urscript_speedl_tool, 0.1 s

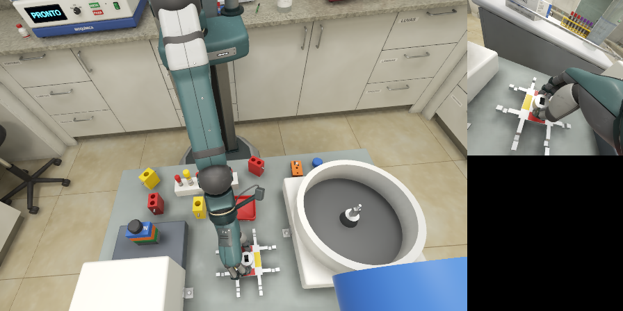R -21 627 141, 30 95 -5, -18 0 -98, 29, tips 16 23 125, 24 67 126, 6 68 126. Base. Camera 669, -7 80 60, 100 8 0

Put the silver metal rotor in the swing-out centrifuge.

speedl(in_tool([0.000, 0.000, 0.000, 0.00, 0.00, 0.00]), a=5)
rq_move(221)
set_thumb([0.004, 0.045, -0.010])
set_index([-0.005, -0.018, -0.006])
set_middle([0.000, -0.016, -0.005])
set_base([0.000, 0.000, 0.00])
